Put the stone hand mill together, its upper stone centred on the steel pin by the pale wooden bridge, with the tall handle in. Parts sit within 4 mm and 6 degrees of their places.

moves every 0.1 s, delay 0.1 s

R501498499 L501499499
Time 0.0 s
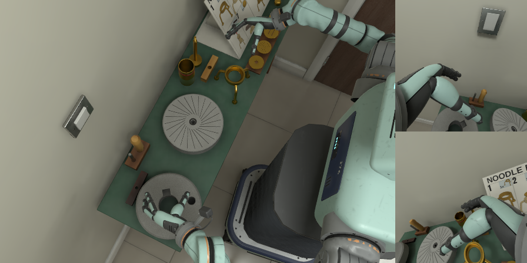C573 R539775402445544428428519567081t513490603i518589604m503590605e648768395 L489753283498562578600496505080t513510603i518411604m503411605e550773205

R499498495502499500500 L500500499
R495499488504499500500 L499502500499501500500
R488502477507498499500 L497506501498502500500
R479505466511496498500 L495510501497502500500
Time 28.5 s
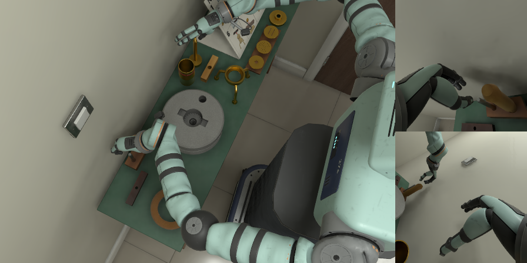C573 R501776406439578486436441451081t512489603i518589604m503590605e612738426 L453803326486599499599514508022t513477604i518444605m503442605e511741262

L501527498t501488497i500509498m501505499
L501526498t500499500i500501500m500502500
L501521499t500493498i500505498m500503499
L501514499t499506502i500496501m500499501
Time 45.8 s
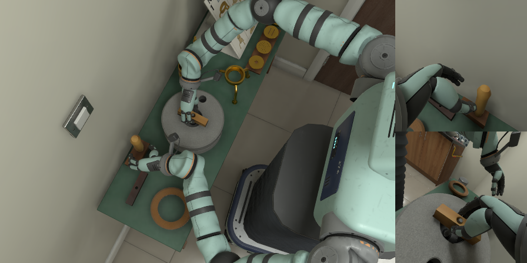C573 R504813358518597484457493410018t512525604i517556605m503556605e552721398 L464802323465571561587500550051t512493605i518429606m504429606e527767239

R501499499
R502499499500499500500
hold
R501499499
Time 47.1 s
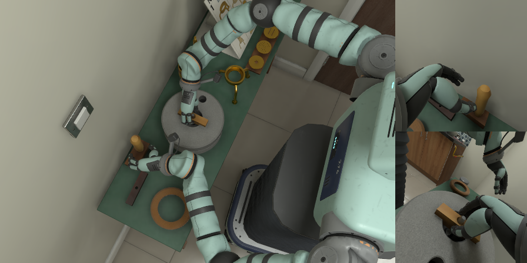C573 R504816358518597484458493409018t512525604i517556605m503556605e552723398 L464802323465571561587500550051t512493605i518429606m504429606e527767239

R501498500t501512496i500493498m500495498 L501498500
Rt500504499i500498499m500498499 Le503503502
R501497500t500499500i500501500m500501500 L501497499
R501497499t500499500i500501500 L501497499e505504502
R501497499t500499500i500502500m500502500 L501497499e504503503
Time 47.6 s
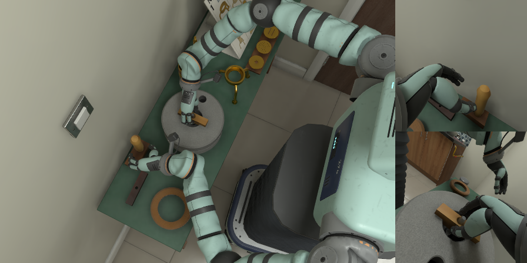C573 R504816358518597484458493409020t512524605i517557605m503557605e552723398 L464802323465571561587500550051t512493605i518429606m504429606e528768239

R501496499t500498500i500502500m500503500 L501497499
R501494500t500494500i500505500m500505500
R500491500m500503500
R500486501i500502500
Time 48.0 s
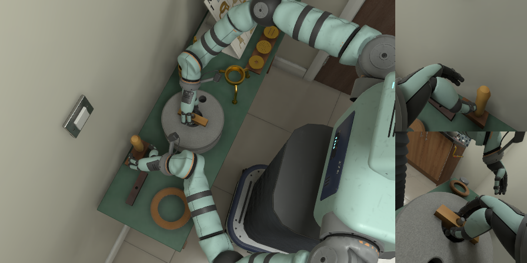C573 R504814358518597484458493409029t512520605i517561605m503561605e552721398 L464801323465571561587500550051t512493605i518429606m504429606e529769239

R502481503t501498500
R506477509501500501500
R511475518503501503500
R517477528504501505500 L501499500
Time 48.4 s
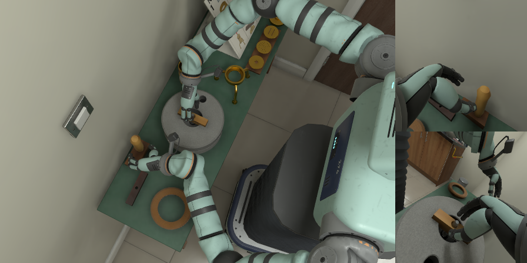C573 R504808360517597485458494409032t513517605i517562605m503561605e554715401 L464802323465571561587500550051t512493605i518429606m504429606e529769239

R523481535504501506500
R526484539505501506500 L502499500
R527486541505501506500
R527488541505501506500 L501499499
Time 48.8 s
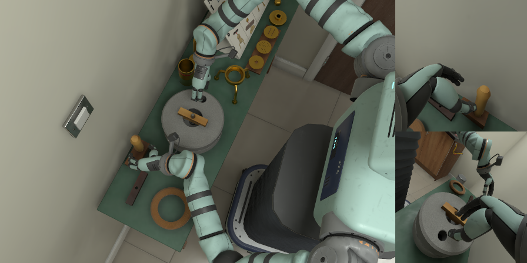C573 R513800375508599492457496410032t513517605i517562605m503561605e565704413 L464802324465571561587500550051t512493605i518429606m504429606e529769240

R527490541505501506500i501500501
R527490541505501507500
R527490540505501507500 L501499499
R525490538505501506500 L501500499
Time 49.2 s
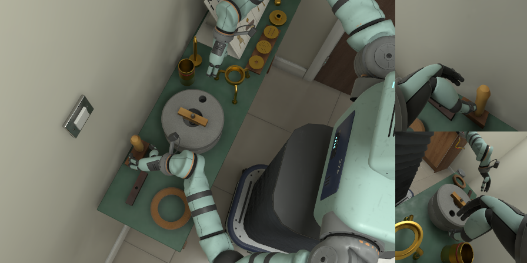C573 R524795394497600499455497411032t513517605i518562606m503561605e582698422 L464802324465571561587500550051t512493605i518429606m504429606e529769240

R523491535505501505500
R517493525504501503500
R511494515502500502500
R505496507501500501500 L500499498
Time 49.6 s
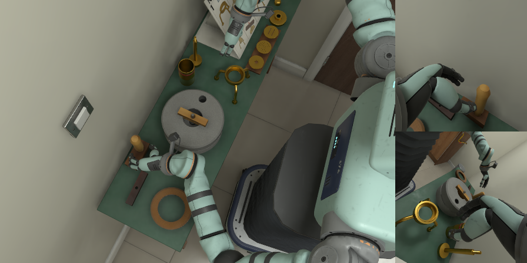C573 R533792410488599506454500411032t513517605i518562606m503561605e597695427 L465802324465571561587500550051t512493605i518429606m504429606e529769240

hold
hold
hold
hold
hold
